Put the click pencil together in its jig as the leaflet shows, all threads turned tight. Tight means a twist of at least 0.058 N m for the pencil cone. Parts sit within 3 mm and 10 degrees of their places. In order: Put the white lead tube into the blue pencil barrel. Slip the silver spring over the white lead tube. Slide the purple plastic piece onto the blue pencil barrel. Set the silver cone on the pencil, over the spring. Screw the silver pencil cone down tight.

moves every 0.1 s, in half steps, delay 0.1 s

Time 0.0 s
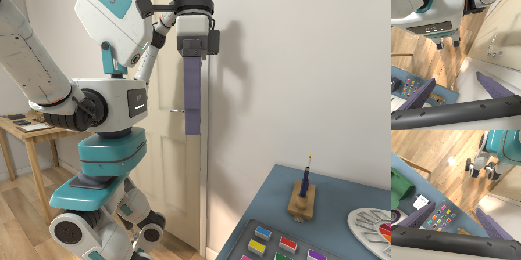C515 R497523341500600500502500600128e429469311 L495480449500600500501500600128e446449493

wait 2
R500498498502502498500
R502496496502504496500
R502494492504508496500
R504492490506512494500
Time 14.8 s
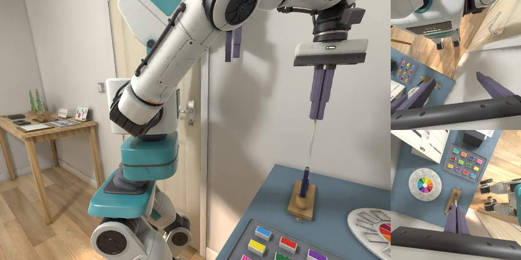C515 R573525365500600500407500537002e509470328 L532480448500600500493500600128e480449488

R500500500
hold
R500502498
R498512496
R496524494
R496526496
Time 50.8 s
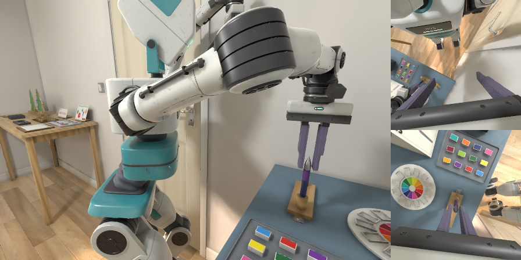C515 R572559364500600500405500530022e517495314 L532480448500600500493500600128e480449488

R500500500500400500500
R502500500500400500500
R502500500500398500500
R500500500500398500500
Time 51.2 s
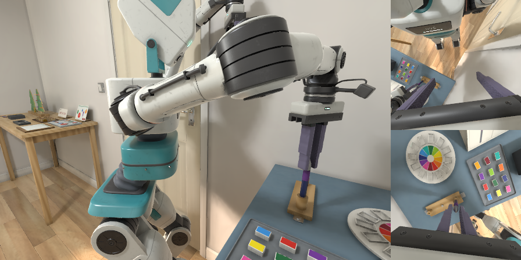C515 R573558364500600500416500446022e517498313 L532480448500600500493500600128e480449489

R500500498500398500500e500506498
R500500498500400500500
R500500500500400500500
R500500500500398500500
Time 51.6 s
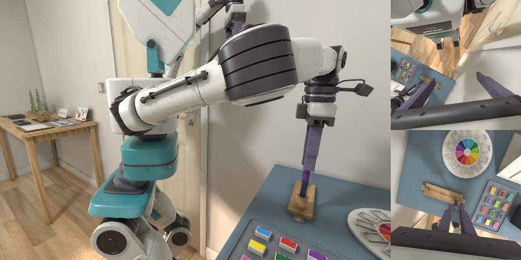C515 R572558364500600500478500402022e518500313 L532480448500600500493500600128e480449488

R500500500500398500500
R500500500500398500500e500500500
R500500500500398500500
R500500502500400500500
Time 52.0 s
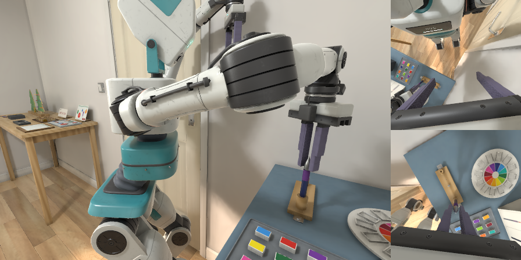C515 R572558364500600500545500411022e518500313 L532480448500600500493500600128e480449488

R500500500500400500500
R500500500500398500500
R500500500500398500500
R500500500500398500500
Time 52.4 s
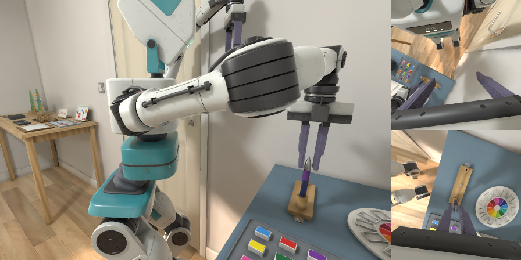C515 R572558364500600500595500469022e519503313 L532480448500600500493500600128e480449488

R500500500500400500500e500502500
R500500500500400500500
R500500500500398500500
R500502500500398500500
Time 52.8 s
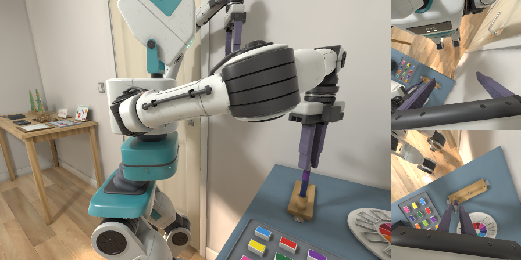C515 R572558364500600500590500544022e519504313 L532480448500600500493500600128e480449488

R500500500500398500500
R500500500498400500500e502500502
R500500500500400500500
R500500502500398500500
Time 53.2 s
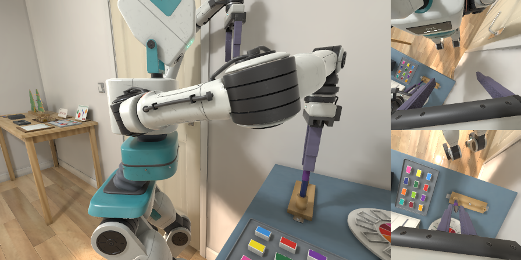C515 R572558364500600500523500597022e519506313 L532480448500600500493500600128e480449488

R500500500500398500500
R500500500500406500488
R500500500500440500500
R500500500498484500500
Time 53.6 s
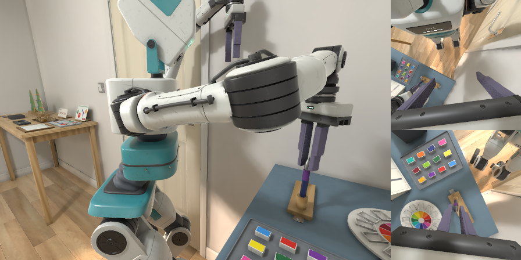C515 R572558364500600501458500591022e520507313 L532480448500600500493500600128e480449488

R500500500498542500500e498492500
R500500500500588500500
R500500500500604500500
R500500500500606500494
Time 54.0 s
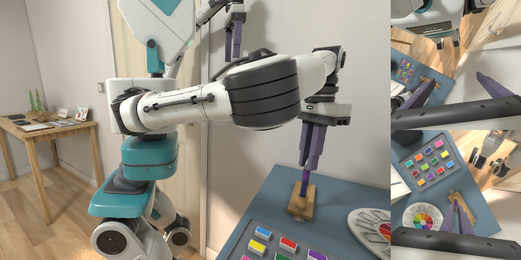C515 R572558364500600500492500600015e520506313 L532480448500600500493500600128e480449488

R500500500500608500500e498492500
R500500500500608500500
R500500500500608500500
R500500500500608500500e496490500
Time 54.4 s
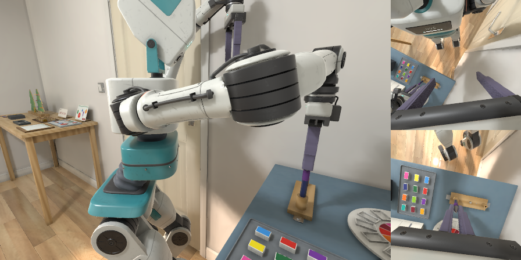C515 R572558364500600500560500580015e519505313 L532480448500600500493500600128e480449489

R500500500500608500500
R500500500500608500500
R500500500500608500500
R500500500500608500500
